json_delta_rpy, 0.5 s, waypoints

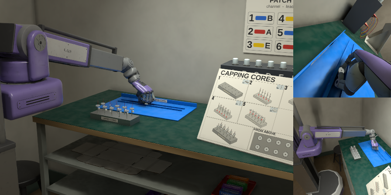R 797 23 805, 0 0 -100, 13 -99 0, 0, tips 18 33 104, 19 61 104, 7 32 76, -8 29 70, -17 31 61. Base. Camera -695 -1067 1341, 78 57 -26, 59 -81 0

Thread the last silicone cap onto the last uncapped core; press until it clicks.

{"arm": {"position": {"x": -2.6, "y": 0.7, "z": 11.6}, "thumb": {"thumb_x": -0.3, "thumb_y": 4.9, "thumb_z": -2.1}, "index": {"index_x": 1.0, "index_y": -5.0, "index_z": -2.0}, "middle": {"middle_x": 0.0, "middle_y": -0.5, "middle_z": -5.2}, "ring": {"ring_x": 0.1, "ring_y": -0.3, "ring_z": -4.8}, "little": {"little_x": -0.1, "little_y": 0.0, "little_z": -3.7}}, "base": {"forward": 0.0, "left": 0.1, "turn_left": 0.0}}
